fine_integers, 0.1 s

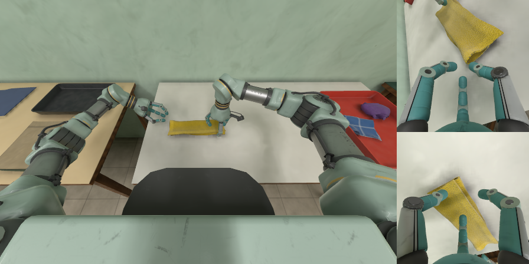R 506 -97 55, 0 0 -100, -53 85 0, 66, tips 0 -41 147, 36 21 147, -35 21 146. L 581 188 55, 2 -79 -62, -97 14 -21, 28, tips 0 22 147, 19 -11 146, -19 -11 147. Base. Head 0 54. Camera 99 1 587, 58 0 -82, 0 -100 0
50634,-9681,5460,8606,-30171,31,6630,0,-4107,14667,3587,2055,14658,-3542,2071,14631,58127,18758,5457,15014,-19213,9553,2755,0,2186,14706,1894,-1054,14617,-1885,-1092,14670,0,0,0,9,9497

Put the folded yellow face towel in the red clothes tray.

50630,-9662,5466,8610,-30174,19,6675,0,-4197,14608,3603,2051,14651,-3542,2088,14613,57274,18260,6167,13068,-21372,8911,5924,0,3941,14657,3433,-2027,14675,-3424,-1965,14671,3,7,0,15,9489
